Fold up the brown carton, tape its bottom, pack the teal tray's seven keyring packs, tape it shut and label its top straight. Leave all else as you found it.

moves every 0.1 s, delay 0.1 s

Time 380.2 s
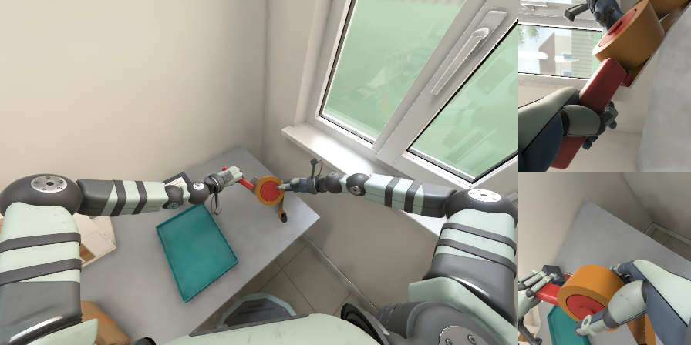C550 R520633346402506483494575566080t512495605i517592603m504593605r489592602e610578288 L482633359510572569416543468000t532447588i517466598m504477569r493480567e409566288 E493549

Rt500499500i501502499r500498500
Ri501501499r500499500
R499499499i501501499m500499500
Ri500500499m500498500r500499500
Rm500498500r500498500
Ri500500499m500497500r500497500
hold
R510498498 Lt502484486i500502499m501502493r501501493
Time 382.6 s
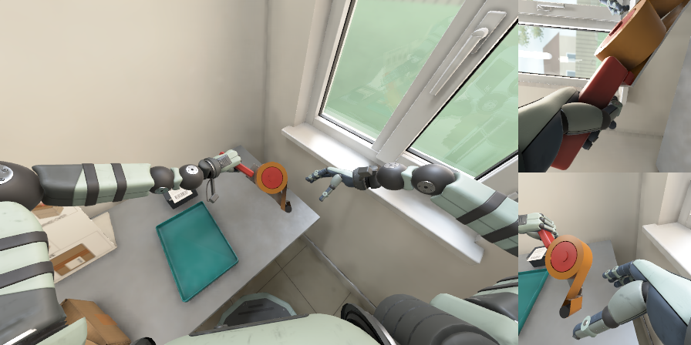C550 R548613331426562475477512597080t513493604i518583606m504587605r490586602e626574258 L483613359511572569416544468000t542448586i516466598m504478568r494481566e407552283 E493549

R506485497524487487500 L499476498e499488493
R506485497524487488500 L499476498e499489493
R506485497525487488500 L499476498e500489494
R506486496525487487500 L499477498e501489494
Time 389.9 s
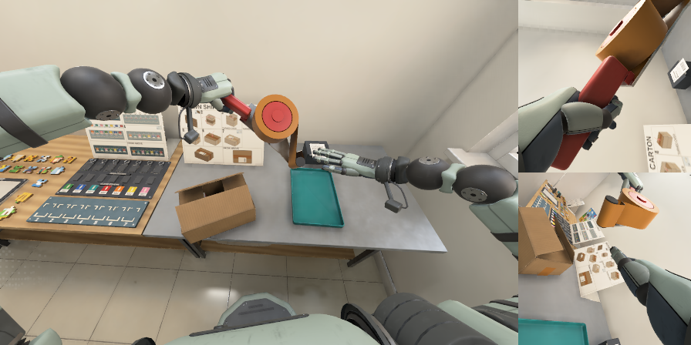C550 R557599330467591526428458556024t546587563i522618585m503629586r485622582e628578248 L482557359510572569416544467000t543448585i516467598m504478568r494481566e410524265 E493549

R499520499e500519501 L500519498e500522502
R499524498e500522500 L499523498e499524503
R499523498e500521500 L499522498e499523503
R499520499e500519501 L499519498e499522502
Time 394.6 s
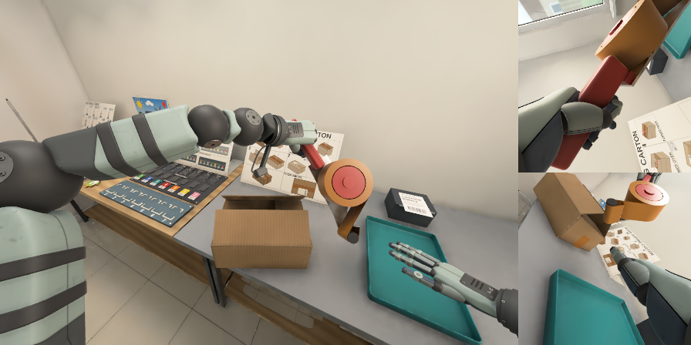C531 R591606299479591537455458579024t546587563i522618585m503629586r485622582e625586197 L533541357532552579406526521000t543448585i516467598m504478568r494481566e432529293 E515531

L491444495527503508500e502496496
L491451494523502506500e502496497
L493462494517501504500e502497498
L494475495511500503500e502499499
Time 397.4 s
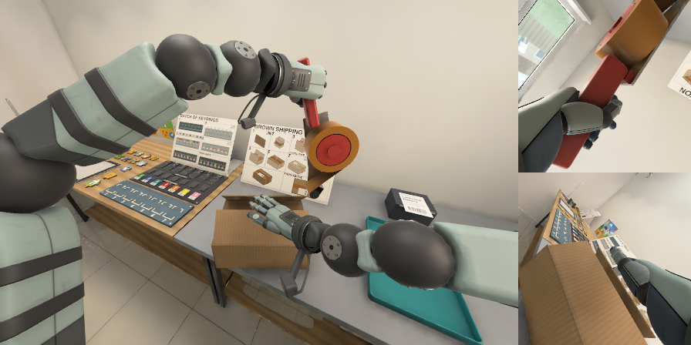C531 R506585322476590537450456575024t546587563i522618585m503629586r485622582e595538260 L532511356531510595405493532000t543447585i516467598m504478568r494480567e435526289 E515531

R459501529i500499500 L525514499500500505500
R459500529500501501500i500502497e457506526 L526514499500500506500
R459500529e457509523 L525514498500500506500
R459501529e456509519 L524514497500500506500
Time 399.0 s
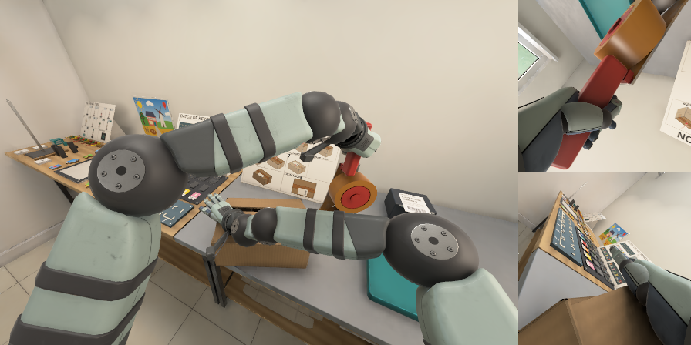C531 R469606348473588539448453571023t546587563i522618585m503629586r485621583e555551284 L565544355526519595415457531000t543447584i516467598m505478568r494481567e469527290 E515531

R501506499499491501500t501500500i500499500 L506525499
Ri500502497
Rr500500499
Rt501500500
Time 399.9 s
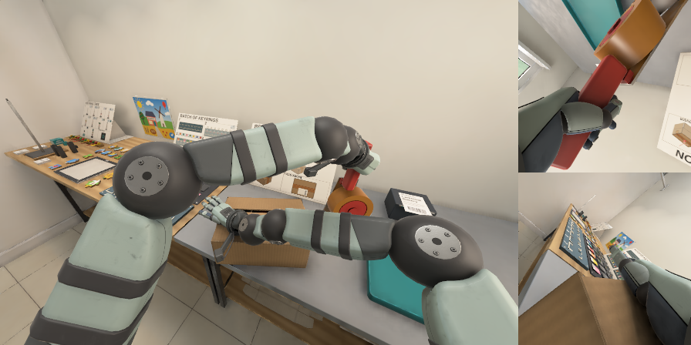C531 R469607348469588536442452566024t548587562i522618585m503629586r485622581e559553285 L568553356525520595417454531000t543447584i516467598m505478568r494481567e473530292 E515531

hold
hold
Rt501500500
Rt503499501i500494504m500496503r500499501
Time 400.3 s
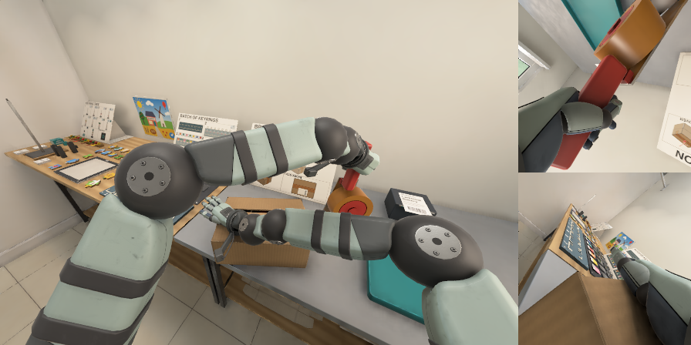C531 R469607348469588536442452566023t545587562i522618585m503629586r485622582e559553285 L568554356525520595417454531000t543447584i516467598m505478568r494481567e473530292 E515531

Rt505498501i499475510m500480512r501490508
Rt503497502i498458506m501459513r502469514
Rt503496503i498458497m501451504r503453508
Rt505495503i499477493r502459500
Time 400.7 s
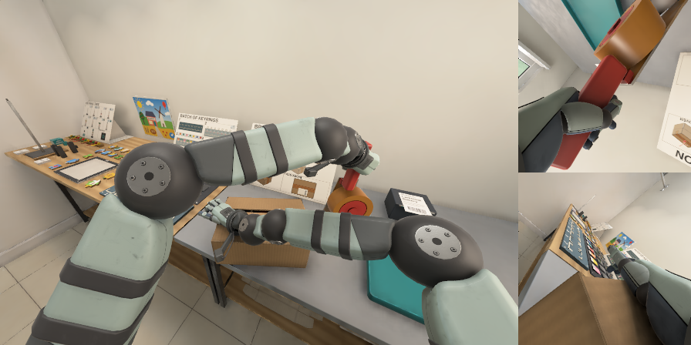C531 R469607348468588536442452566000t550585564i520584595m504598600r487601595e559554285 L568554356525520595417454531000t543447584i516467598m505478568r494481567e473530292 E515531

Rt501498502m500484496r501475493
Rt502498501i500497498m500494497
Rt502498502
Rm500498498
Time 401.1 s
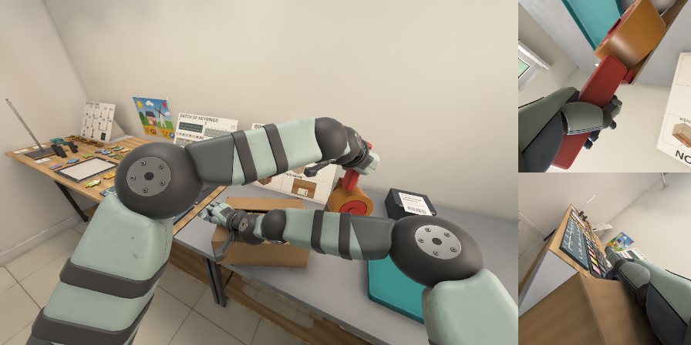C531 R469607348469588536442452566000t552582566i519569589m504572594r489567589e559553285 L568554356525520595417454531000t543447584i516467598m505478568r494481567e473530292 E515531

R501506501499500499500t503497501 L498500499
R500513503495501495500t501499500 L492504498499502501500
R500519505491502493500t501499500 L485507498500503503500
R500517504493501495500t501499500 L479507500500503509500
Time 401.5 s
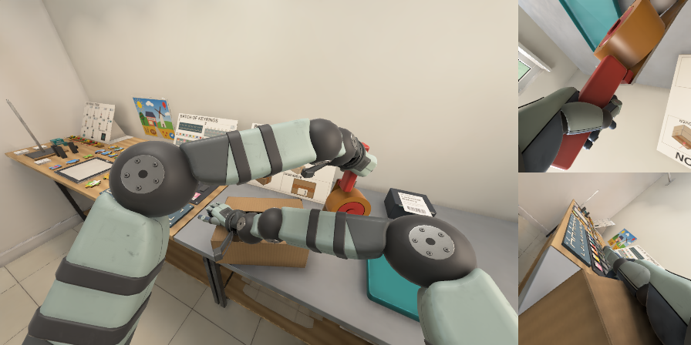C531 R469611349474591531441460570000t555580567i519568588m504571593r489566589e555554285 L565556355526520594419452533000t543447584i516467598m505478568r494481567e469530293 E515531

R500512502 L478506500500502516500t497490493
L480504500500501522500
R501509500499500499500 L483502501500500523500
L489500501500500515500t496492494
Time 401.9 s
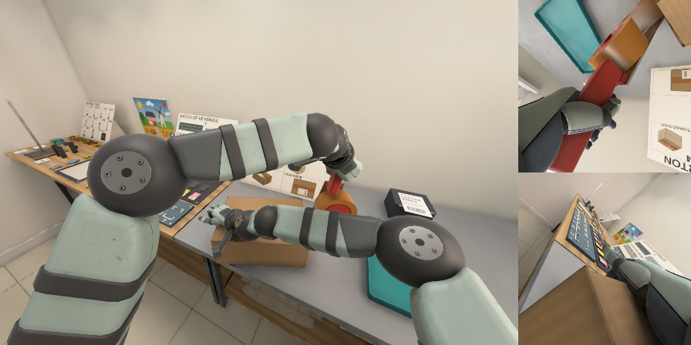C531 R469611349475592529440462571000t555580567i519568588m504571593r489566589e554554286 L558558356523525594433433534000t543445583i516466598m505478567r494481565e470527290 E515531

L494499500
Rt499500500 Lt496493495
hold
R501509500 L496498500499500504500
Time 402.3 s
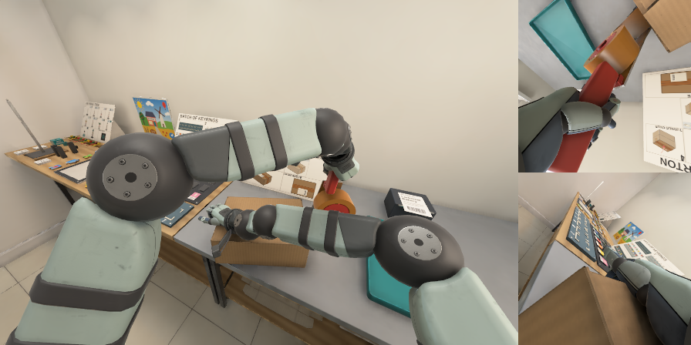C531 R469611349476593529440462571000t554580567i519568588m504571593r489566589e554554286 L556558356521526594437430533000t542444583i516465599m504478567r494481565e472526287 E515531

Rt499500500 L496493500499499505500
L496487500499498505500
Rt500500501 L496482500
L496480500
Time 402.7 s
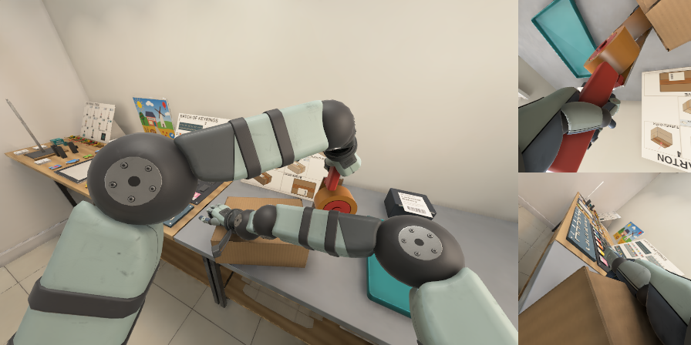C531 R469611349476593529440462571000t553580566i519568588m504571593r489566589e554554285 L556554356518527595437430532000t542444583i516465599m504478567r494481565e474525286 E515531

L496479500
L495479500499500503500
Rt501500501 L490481500499500498500
L484482501499501493500e477497508
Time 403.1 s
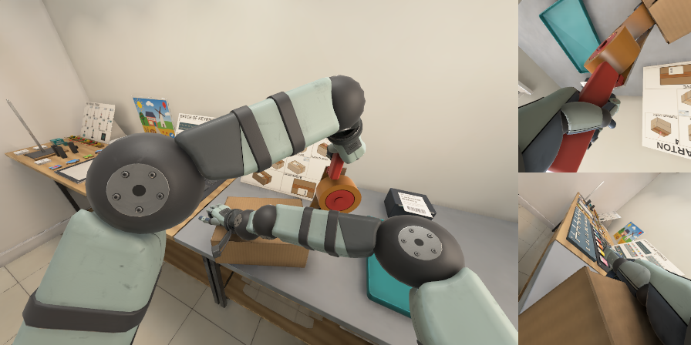C531 R469612349476593529440462571000t554580567i519568588m504571593r489566589e553554286 L555545356518527594435431532000t542444584i516465599m504478567r494481565e477524283 E515531

L480483502499501488500e466497512
L475486503499500486500e457499513
Rt499500500 L464491503499501483500t498492494
Rt500499500 L455496503498501481500t498491493r501501496
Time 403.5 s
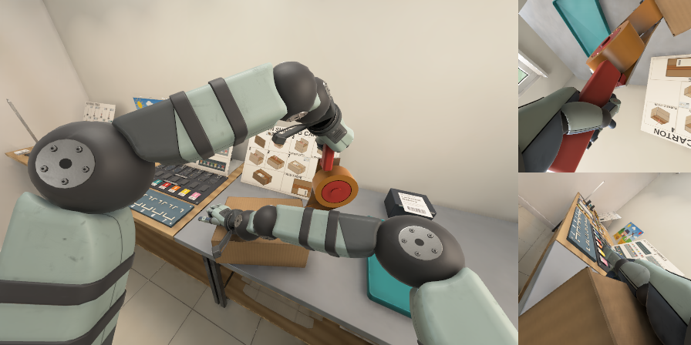C531 R469612349476593529440462571000t556580567i519568588m504571593r489566589e554554286 L547539357524524594423446533000t543445584i516465599m504478568r494480566e462523287 E515531

Rt499500500 L455501502498500483500r501501495
Rt499501500 L463505501499500487500
L473509501499501492500t496491493
Rt498501500 L477510502499501495500m500501494
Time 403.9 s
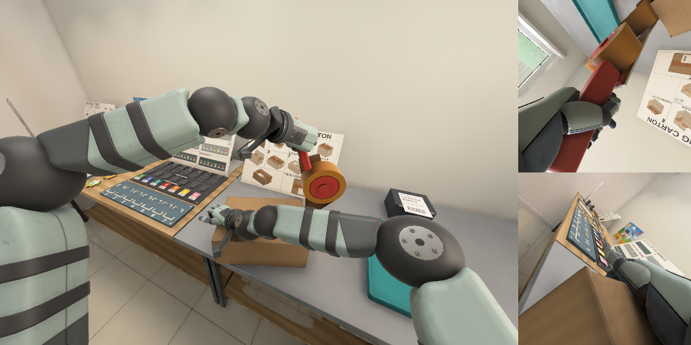C531 R469612349475593529440462571000t555580567i519568588m504571593r489566589e554554286 L530539358529518594412467534000t544444583i516465599m504478567r494480565e435528292 E515531

Rt499500500 L478508502499500497500
Rt500499500 L476505502499500498500
Rt499500500 L475504502499501499500e478513500
L474503502499501499500
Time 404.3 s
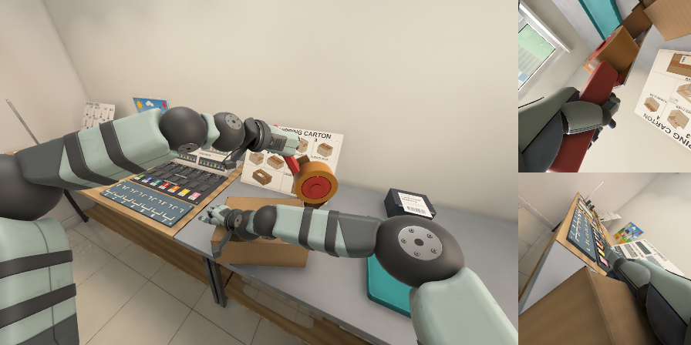C531 R469612349476593529440462571000t554580567i519568588m504571593r489566589e554554286 L520542358531516594409478534000t543444583i516464599m505479567r495481565e420536293 E515531

L474504502499501501500
L474504502500501503500t496492493
L474504502500501504500t496492493
R505507501t500499501 L474504502499501505500i501505497
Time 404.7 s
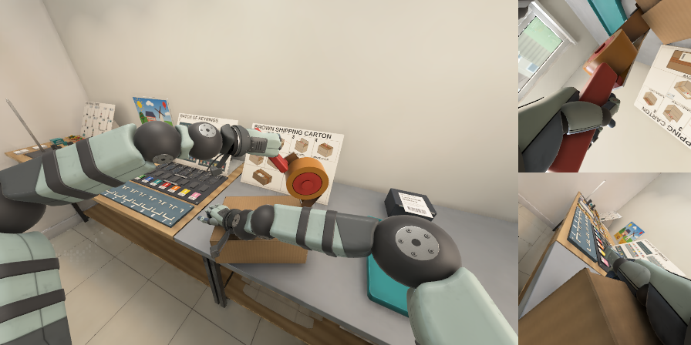C531 R468612349476593528440463571000t553581566i519568588m504571593r489566589e553554285 L511543359532513594407486534000t542444584i516463600m505479567r495481564e413541292 E515531

R508501501501496501500 L478504501i501505498r501501495
R510496497501492501500r500499499e519505502 L484504501499502510500
R510494488501490502500r500498499e523502500 L491504501
R509494478501490502500r499496498e526497497
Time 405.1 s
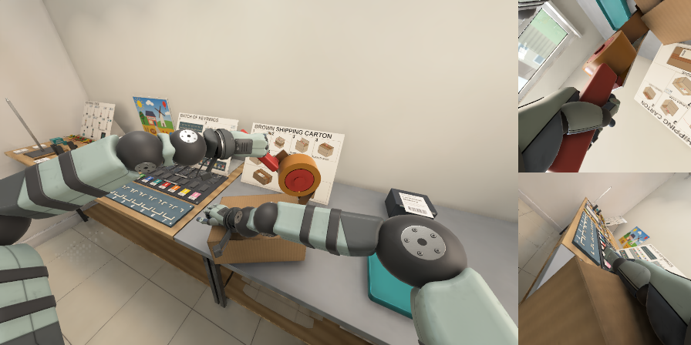C532 R468610345475594525432465564000t553580567i519568588m504571593r490571591e557553284 L505543359532511594406494533000t542444584i515462600m505479567r495482564e406547289 E515531

R510495470501492502500r499493497 L496501499
R510497468501493502500r499491497
R507499468501493503500t501500500r499491496 Lt497491492
R504503471501493502500r499494498
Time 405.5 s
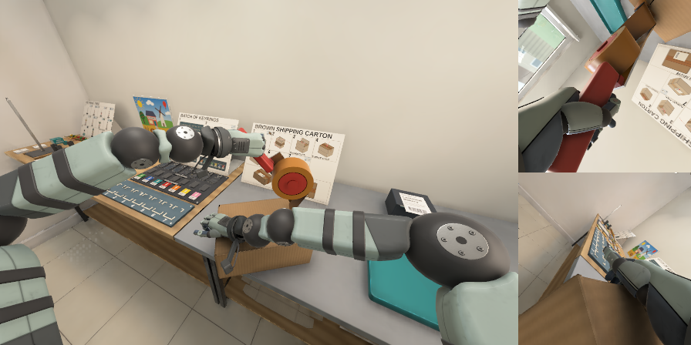C531 R470610333471593522425463555000t554580567i519568588m504571593r489565588e565550283 L503543359532513594407488534000t543445584i516464600m505479567r495482564e406545289 E515531

R503511482500496501500 Lt497491492
R502516492r499497500 Lt498491492
R503514497r500499500
R503513497500499499500 Li500503499
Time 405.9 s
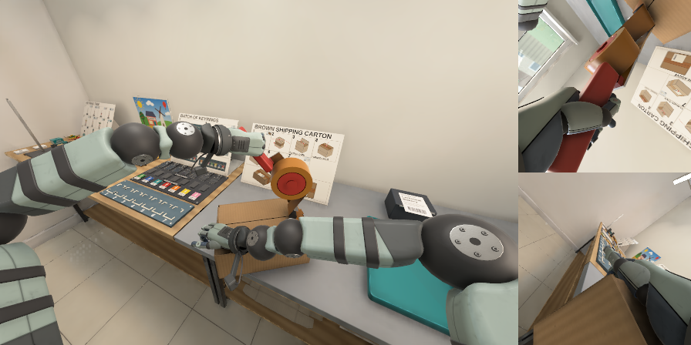C531 R470611328468593521424462552000t553581567i519568588m504571593r488563588e567551283 L503543359533514594407487534000t543445584i516464600m505479567r495482564e407545290 E515531

Rr500500501
Rr500501501
Rt503498500
R502512500r500501500
R500511505502502500500t503498501r500501500
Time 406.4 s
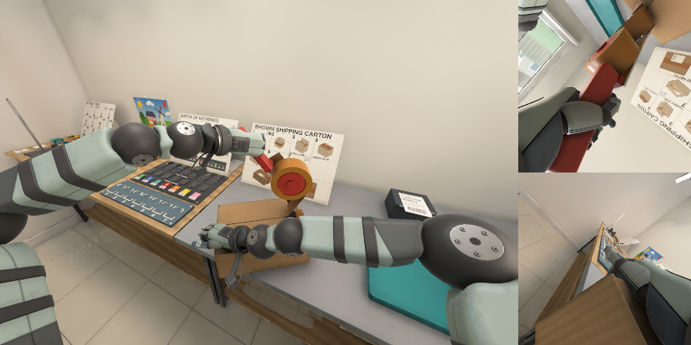C531 R471612328469593520423463552000t552582567i519568588m504571593r489564588e567551283 L503543359533514593407486535000t543445584i515463600m505479567r495482564e407545290 E515531

R499510511502504500500t503498501r500502500
R497510516501504500500
R497509519501504500500t499499501
R498509519501504500500t498500501
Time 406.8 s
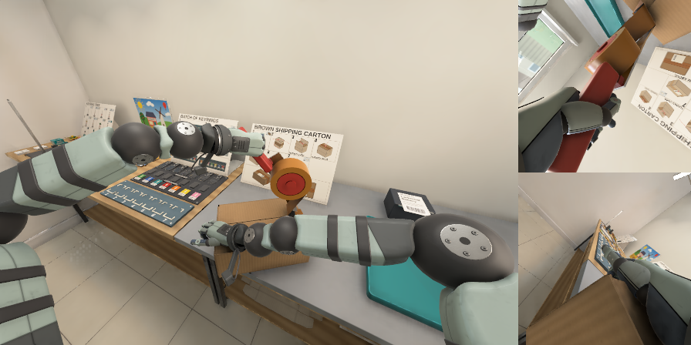C531 R469612332470593522425463555000t557579567i519568588m504571593r489566588e564552285 L503542360533514594407486534000t543445584i515463600m505479567r495482564e406545291 E515531

R499508518500504500500
R500508518500504500500
R500508517500504500500
R501508512t498501501
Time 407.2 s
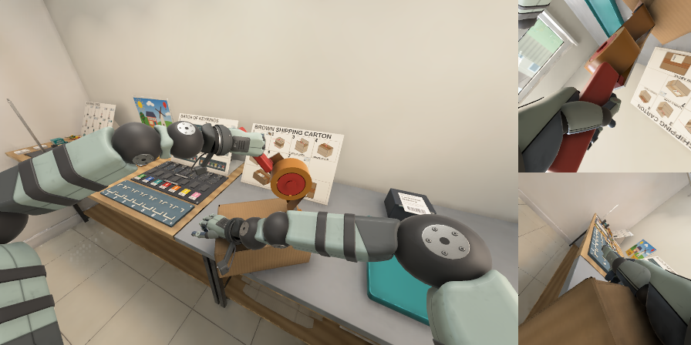C531 R468612339471593524428462559000t556579567i519568588m504571593r489566588e560553285 L503543360533514593407486534000t543445584i515463600m505479567r495482564e407545290 E515531

hold
Rt497501501
Rt497501500
R502505502t497501500
R499494499500498500500t498501500e502501500
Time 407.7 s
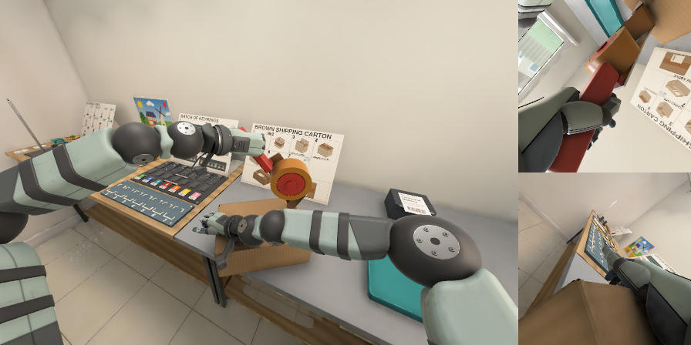C531 R467612341472593525430463560000t554580567i519568588m504571593r489566588e559553286 L503543360533514593407486535000t543445584i515463600m505479567r495482564e407545290 E515531

R496484493500497501500
R498483479t500501500
R503488464t501500500
R507494457
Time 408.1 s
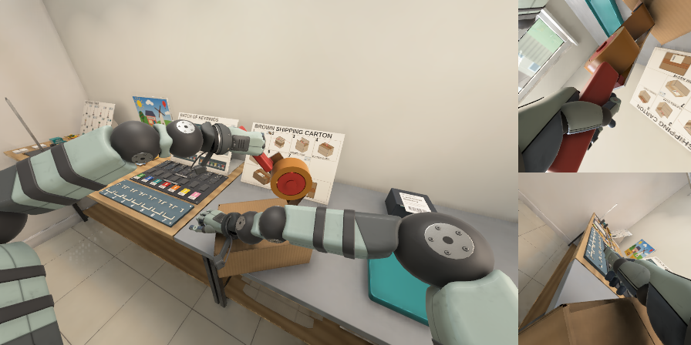C532 R467607336471593524428463559000t553581568i519568588m504571593r489566588e560550283 L503542359533515593407486535000t543445584i515463600m505479567r495482564e407544289 E515531

R508498454500501500500t501499499
R508499453e508487491
R508499453500501499500e505487491
R509499454499501499500
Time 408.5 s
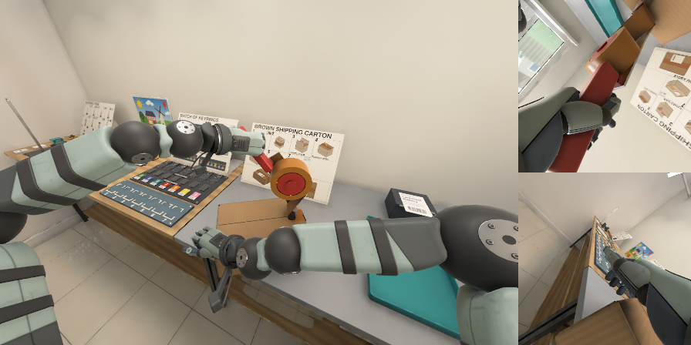C531 R469606317471593524429462559000t553580567i519568588m504571593r489566588e565543279 L503542359533514593407486535000t543445584i515463600m505479567r495482564e407545289 E515531

R513499457498502498500
R523498467494503493500
R532501479491503490500
R533512492493502491500
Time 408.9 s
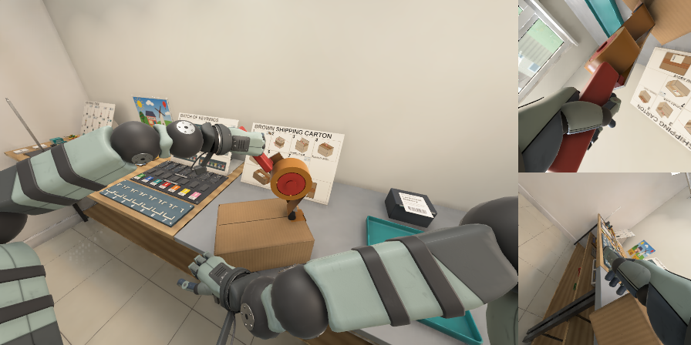C531 R476605299476595521429468563000t554580567i519568588m504571593r489566588e566535273 L503542359533514593407486535000t543445584i515463600m505479567r495482564e407545289 E515531

R528521503496501495500
R516518512498500498500
R504510516
R496504516
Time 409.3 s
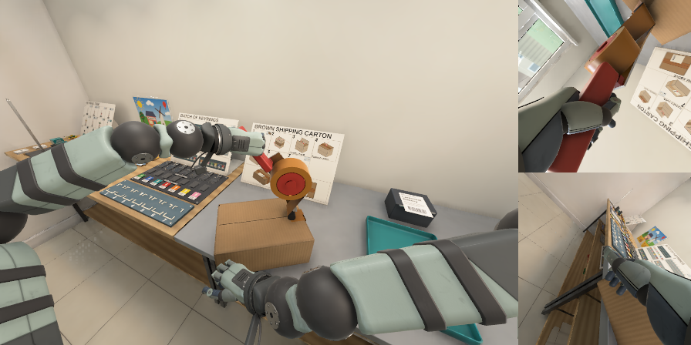C531 R487612299485598515428479566000t554580567i519568588m504571593r489566588e573537272 L503542359533514593407486535000t543445584i515463600m505479567r495482564e407545289 E515531

R493501514
R492499514
R491499515
R491500515r500500501e493508508
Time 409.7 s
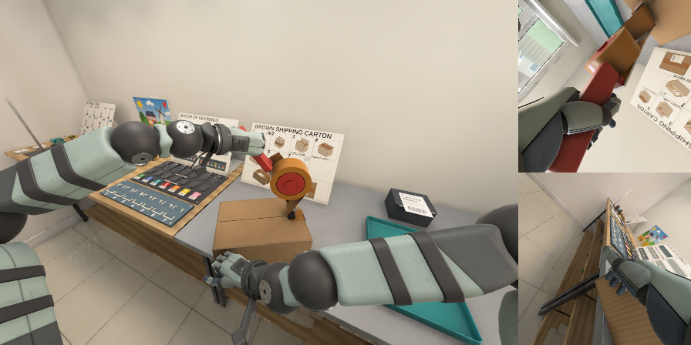C531 R484613306485598515428479566000t554580567i519568588m504571593r489565588e571539275 L503542359533514593407486534000t543445584i515463600m505479567r495482564e407545289 E515531

R492500512
R496499507
Rr500501500
hold
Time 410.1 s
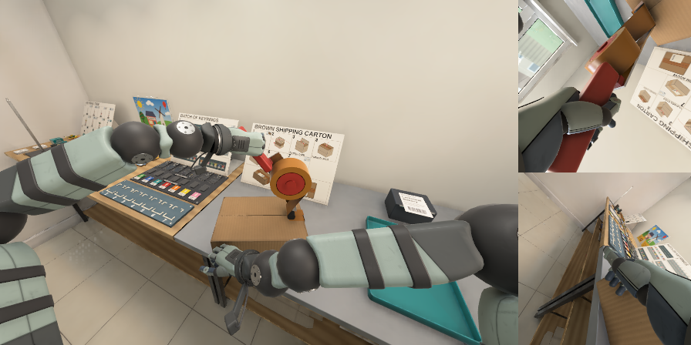C531 R481613311485598515428479566000t554580567i519568588m504571593r489565589e569541277 L503543359532514594407486534000t543445584i515463600m505479567r495482564e407545289 E515531

hold
R492491491500508500500
R483484485501514501500
R473485490505505505500
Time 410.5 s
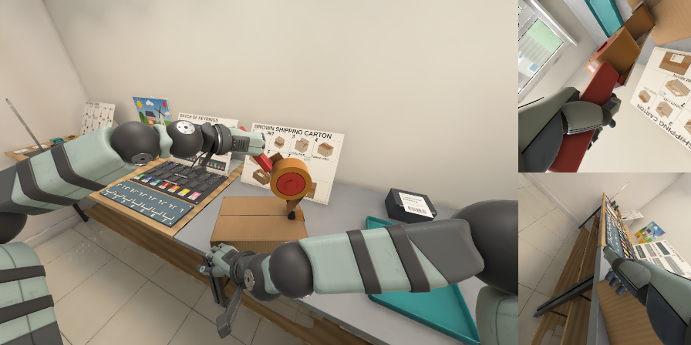C531 R478611309485598516433478571000t554580567i519568588m504571593r489566589e565539276 L503543359533514593407485535000t543445584i515463600m505479567r495482564e406545289 E515531

R468489502508493509500
R476494517507486508500
R488499529505484506500
R499501537503484504500
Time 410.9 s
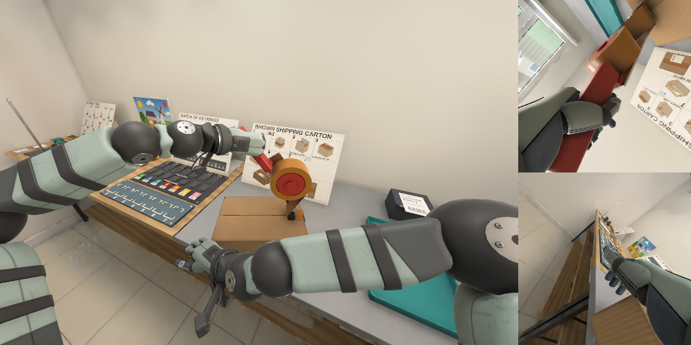C531 R467607313474594523429466562000t554580567i519568588m504571593r489566589e560540277 L503543359533514593407486535000t543445584i515463600m505479567r495482564e407545289 E515531

R506503538501485502500
R510509526501490501500e513523510
R510514511501495500500 L501506499
R508512502 L496507499500499502500
